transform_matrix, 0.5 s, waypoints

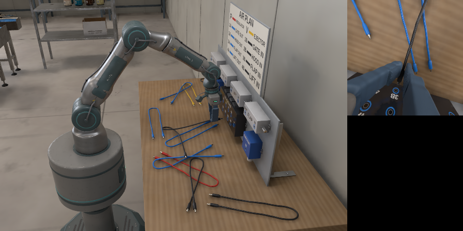R 615 110 871, 10 -3 -99, -12 99 -4, 9. Base. Camera 414 -1222 1663, 0 87 -50, 100 -1 -1
matrix: -0.987 -0.121 0.102 0.615 -0.124 0.992 -0.030 0.110 -0.098 -0.042 -0.994 0.871; gripper: 0.009
base: 0.000 0.000 0.000

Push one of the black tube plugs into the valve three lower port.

matrix: -0.987 -0.121 0.104 0.615 -0.125 0.992 -0.029 0.110 -0.100 -0.042 -0.994 0.871; gripper: 0.005
